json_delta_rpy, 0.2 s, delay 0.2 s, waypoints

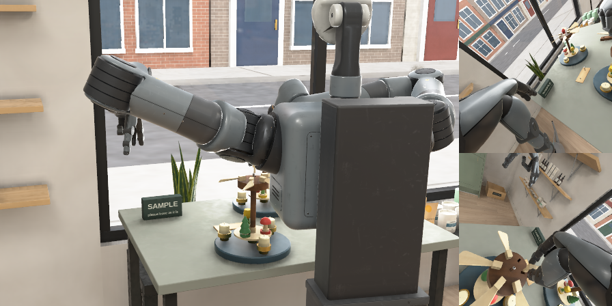R 464 98 253, 1 1 -100, 64 77 1, 1, tips 17 33 123, 24 56 125, 6 45 63, -14 43 56. L 457 439 312, 0 -1 -100, -96 27 0, 96, tips 17 10 123, 29 -103 124, 6 -103 124, -13 -40 66. Base. Camera -1097 447 670, 96 -17 -24, -17 -98 1

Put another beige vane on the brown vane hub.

{"right": {"position": {"x": 0.8, "y": -1.1, "z": -13.6}, "rotation": {"roll": 0.3, "pitch": -1.8, "yaw": -1.5}, "grip": 0.00, "thumb": {"thumb_x": 2.3, "thumb_y": 8.1, "thumb_z": -2.1}, "index": {"index_x": -1.0, "index_y": -8.2, "index_z": -2.9}, "middle": {"middle_x": 0.0, "middle_y": 0.0, "middle_z": 0.8}, "ring": {"ring_x": 0.1, "ring_y": 0.0, "ring_z": -0.1}}, "left": {"position": {"x": -0.1, "y": -0.3, "z": 0.2}, "rotation": {"roll": 0.2, "pitch": 0.0, "yaw": -0.2}, "thumb": {"thumb_x": 0.1, "thumb_y": 0.1, "thumb_z": 0.4}, "index": {"index_x": 0.4, "index_y": -0.1, "index_z": 0.0}, "middle": {"middle_x": 0.0, "middle_y": -0.2, "middle_z": 0.0}, "ring": {"ring_x": -0.3, "ring_y": -0.8, "ring_z": -0.8}}}
